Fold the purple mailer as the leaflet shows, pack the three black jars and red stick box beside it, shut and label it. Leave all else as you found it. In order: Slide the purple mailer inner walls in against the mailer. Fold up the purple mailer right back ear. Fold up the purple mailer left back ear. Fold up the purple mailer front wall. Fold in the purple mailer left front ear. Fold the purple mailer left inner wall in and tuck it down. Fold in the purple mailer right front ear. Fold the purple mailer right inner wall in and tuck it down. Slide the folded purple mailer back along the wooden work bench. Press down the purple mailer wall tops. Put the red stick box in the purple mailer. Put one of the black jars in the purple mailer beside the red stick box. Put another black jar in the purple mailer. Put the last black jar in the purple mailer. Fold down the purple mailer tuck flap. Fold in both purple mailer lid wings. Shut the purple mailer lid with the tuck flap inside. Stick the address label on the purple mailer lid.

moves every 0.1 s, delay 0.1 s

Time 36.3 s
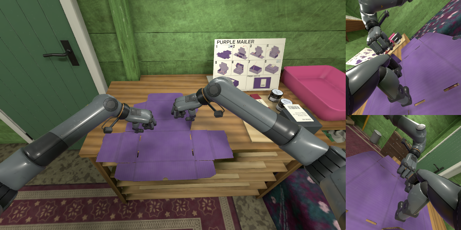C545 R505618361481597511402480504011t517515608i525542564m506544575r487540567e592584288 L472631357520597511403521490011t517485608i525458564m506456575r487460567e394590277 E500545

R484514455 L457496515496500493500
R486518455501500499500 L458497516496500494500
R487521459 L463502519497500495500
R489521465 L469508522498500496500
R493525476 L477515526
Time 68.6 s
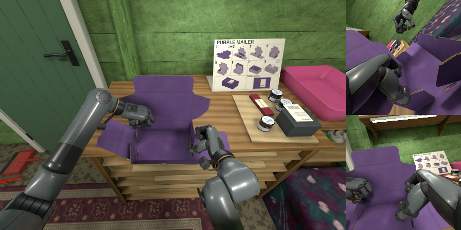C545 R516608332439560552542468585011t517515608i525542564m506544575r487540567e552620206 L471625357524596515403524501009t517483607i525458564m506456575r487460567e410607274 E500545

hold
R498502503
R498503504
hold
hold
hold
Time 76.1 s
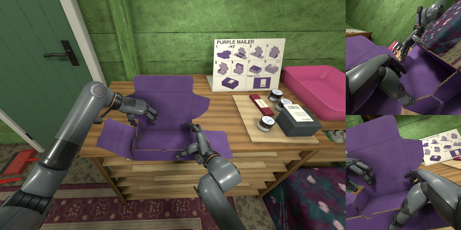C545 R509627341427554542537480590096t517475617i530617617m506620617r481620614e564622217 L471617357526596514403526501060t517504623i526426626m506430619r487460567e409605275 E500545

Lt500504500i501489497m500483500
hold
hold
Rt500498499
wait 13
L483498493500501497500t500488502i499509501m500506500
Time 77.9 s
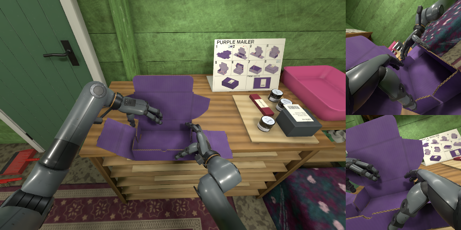C545 R509627341427554542537480590096t517474616i530617617m506620617r481620614e564622217 L471617357526596514403526501096t517513622i529394623m506393625r487460567e409605275 E500545

L465494486501501494500t500482502i499515501m500511500
L457492483501501493500t500483502i499514501m500511500
L458492483501501493500t500488500i499512500m500511500
L458492483501501493500t500495500i500505500m500511500
L458493483501501494500t500496500i500504500m500511500
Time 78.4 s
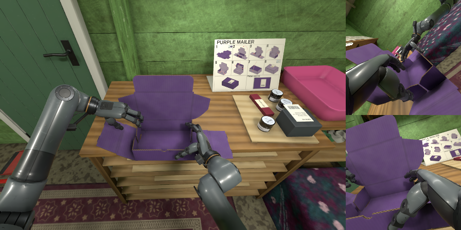C545 R509627341427554542537480590096t517474616i530617617m506620617r481620615e565622217 L455614350534593516406534503070t517494624i527411625m506405625r487460567e402606266 E500545

L456496486501501494500t500495500m500501500
L456500490501502494500t500486499i500506500m500501499r500500498
L456505495500502494500t500499500i500501500m500502500r500501500
L456508498500501494500t500492499i500506500m500510499r500500498
L455511500500501495500t500507500i500499500m500503500r500500501
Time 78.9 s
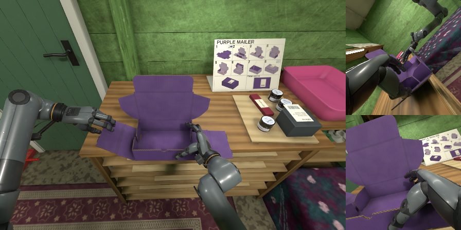C545 R509627341427554542537480591096t517474616i530617617m506620617r481620615e564622217 L432612343545588517411545506051t517484624i527417625m506414624r487460566e396605258 E500545

L455512501500501495500e486486502
L459512501500501495500e485484504
L464514501500500496500e487484505
L478519501499500498500m500499500e491488503
L492523501499500499500e497496502
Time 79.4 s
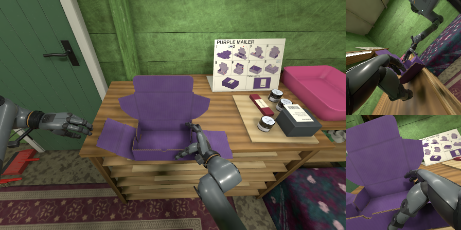C545 R509627341427554542537480590096t517474616i530617617m506620617r481620615e564622217 L410618343554583516416554507057t517490624i527417625m506417624r487460567e391599259 E500545

L506526501e504505500
L515525502e507509498
L524516501
L530503501
L531490502500500501500
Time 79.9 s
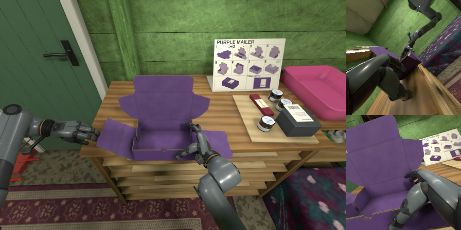C545 R509627341427554542537480590096t517474616i530617617m506620617r481620615e564622217 L416629343555582516416555507057t517490624i527417625m506416624r487460567e392601258 E500545

L530481504
L529477506500500502500
L530477507
L531479506500500502500
L533482506
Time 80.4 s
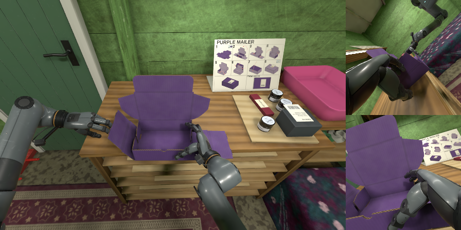C545 R509627341427554542537480591096t517474616i530617617m506620617r481620615e564622217 L432618345552584516415552507057t517490624i527416625m506416624r487460567e394603257 E500545

L534487506500499501500
L534493505500499500500
L531500502500500497500m500499501
L527505501500501495500
L526508501500501495500
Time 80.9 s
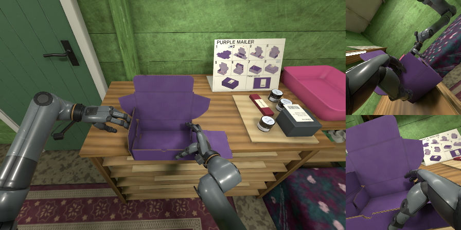C545 R509627341427554542537480590096t517474616i530617617m506620617r481620615e564622217 L447613346552584516415552506057t517490624i527416625m506417624r487460567e397605259 E500545

L526509502500501495500
L525512501m500500499
L523516501500500501500i500497500
L521518501500498509500i500496500
L517518501500497515500i500495500e494496501
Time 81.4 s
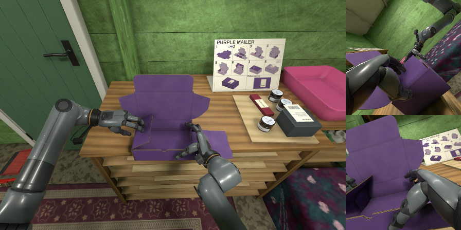C545 R509627341427554542537479591096t517474616i530617617m506620617r481620615e565622217 L461619346556581515417556507057t517490624i527418625m506416624r487460567e403609260 E500545

L509512501500498512500
L503506501
R500508500
hold
L501502501500500502500t500497500i500502500m500503500
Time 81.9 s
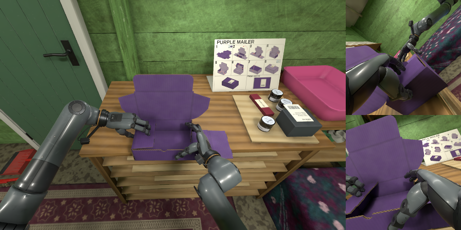C545 R509626341427554542537479591096t517473616i530617617m506620617r481620615e565622217 L464623346545588517411545505059t517490624i527414625m506416624r487460567e401608260 E500545

L502506502501499508500t500495500i500505500m500505500
L502510504502498513500t500495500
L502511504502497514500t500501500i499506500m500505500
L501510503502497512500m500505500
L501508502502498510500t500493500i500503500m500503500
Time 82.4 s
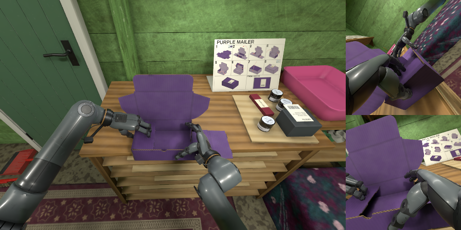C545 R509626342427554542537479591096t517473616i530617617m506620617r481620615e565622217 L464626347529594520404529504052t517488624i527418625m506421624r487460567e399606261 E500545

L500508502502498508500r500500499
L500507501501498506500r500500498
L500506501501499506500t500494499i500503500m500503499
L500506502501499506500i500504500m500504499r500500498
L500505502500499506500i500505500m500505500
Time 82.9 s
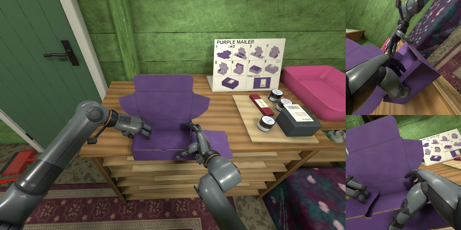C545 R509626342427554542537479591096t517473616i530617617m506620617r481620615e565622217 L464629347516596524401516502044t517482623i527420625m506423624r487460565e398605262 E500545

L501505502500498506500t501496500m500504500
L500504502500498506500t501496500m500504500
L500504502500498506500t501495500i500503500
L500504502500499506500t501495500m500503500
L500504501500499506500t501495500i500503500m500504500
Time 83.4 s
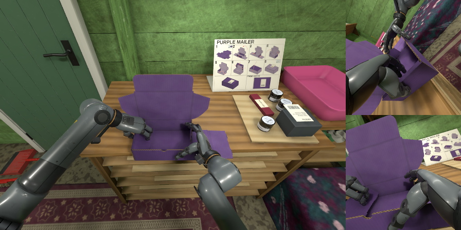C545 R509626342427554542537479591096t517473616i530617617m506620617r481620615e565622217 L464630348506597525400506499038t517480623i526424625m506427624r487460564e397604263 E500545

L500503501500498506500t500494499i500504499m500504499
L500503502500498506500t500493499i500504499m500505499
L500503502500498506500t501491499i500504500m500506499r500499499
L500503502500498506500t501491499i500504500
L500503502500498506500t501490499i500504500m500506499
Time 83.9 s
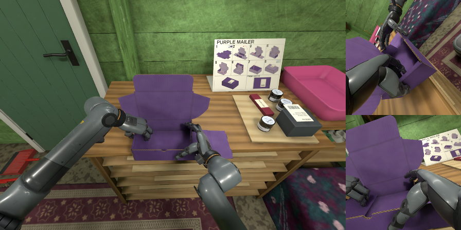C545 R509626342427554542537479591096t517473616i530617617m506620617r481620615e565622217 L463631348494597525400495496031t517477623i526428624m506430624r487460564e397602265 E500545

L501503501500499506500t501489498i500505499m500507498r500500499
L501503501500499506500t501488497i500505499m500507498
L501503501500499506500t501487497i500506499m500508498
L501502501499498506500t501486496r500500499
L501502501499498506500t501486496i500504499m500507498
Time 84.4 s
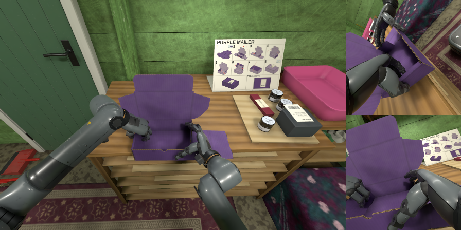C545 R509626342427554542537479591096t517473616i530617617m506620617r481620615e565622217 L462631348482595525402483493020t517471623i525434623m506436623r487459562e398601268 E500545

L502502501500499505500t501485496i500504499m500507498
L502502501500499505500t502485496
L502502501499499505500t502484496i500503500m500507498r500500499
L502502501499499504500t502484495i500503499m500507497
Lt502483495i500505499m500507497
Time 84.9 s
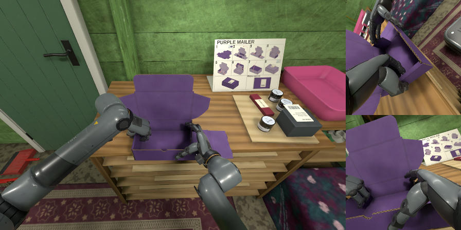C545 R509626342427554542537479591096t517473616i530617617m506620617r481620615e565622217 L461632348471593524404473491012t517467622i525439623m506439623r487459561e399600271 E500545

L503502501500500501500t502482494i500505499m500508497
L503501501t502482494i500505499
L502501501t503482494i500505499m500508497r500499499
Lt503480493i500506499m500509497
Lt503479492i500506498m500510496
L501501501t503477491i499508497m500512495
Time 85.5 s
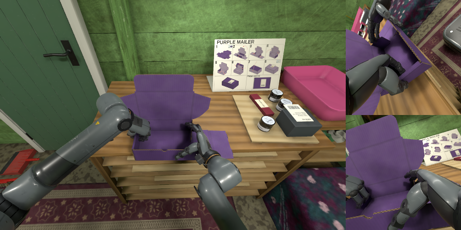C545 R509626341427554542537479591096t517473616i530617617m506620617r481620614e565622217 L461632348470592524405471490006t516464622i525442623m506442623r487458560e399600272 E500545

Lt504476490i499509497r500500499
Lt504475490m500513495
L500502502t504474489m500513494
Lt504473488i499510496
hold
Lt505471487i499511495m500514493r500500499
hold
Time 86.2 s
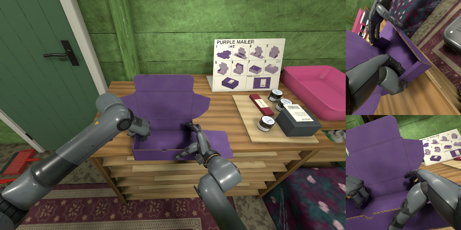C545 R509626342427554542537479591096t517473616i530617617m506620617r481620614e565622217 L461631348470592524405472491005t516464622i524443623m506442623r487458559e398600271 E500545

Lt505470486i499512495m500515493
Lt505469485
R500506500 L499501502500500496500t504474489i499509496m500512495r500499499
R500505500 L498501502500501492500t503479492i499507497m500509496
R500504500497500501500 L498502501500502491500t503483494i500505498m500508497r500499499
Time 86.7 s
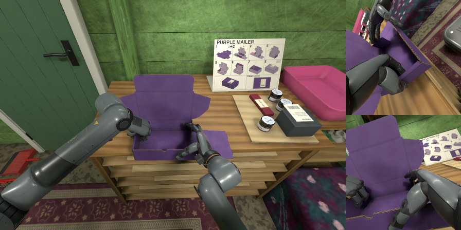C545 R509626342427554542537480591096t517473616i530617617m506620617r481620614e565622217 L461631348471593524404472491004t516464622i524443623m506442623r487458558e398600271 E500545

R499502500498500501500 L498502501500503490500t503486495i500505498m500507497
R499501500 L498502501500503490500t502488496i500504498
R499500500499500501500 L498502501500502490500t502490497i500504499m500507497
R500499500 L498502501500502490500t502491497m500506497
R500498499 L499502501500502490500t502492498i500504499
